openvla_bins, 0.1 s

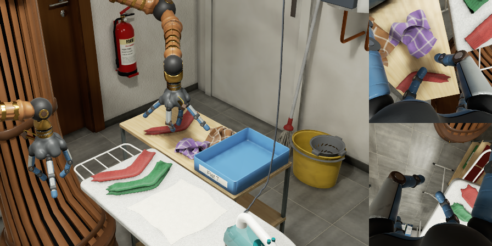R -492 194 1924, 3 86 52, 96 -16 21, 46, tips 0 -33 179, 146 0 158, 0 33 179, -146 0 157. L -38 8 2215, 3 86 52, -41 48 -78, 34, tips 0 27 179, 146 0 158, 0 -27 179, -146 0 158. Base. Camera 2124, -2 -86 -52

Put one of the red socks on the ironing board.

128 128 128 128 128 128 59 128 128 128 128 128 128 128 128 128 128 128 128 132 120 141 128 128 128 45 128 128 128 128 128 128 128 128 128 128 128 128 128 128 128
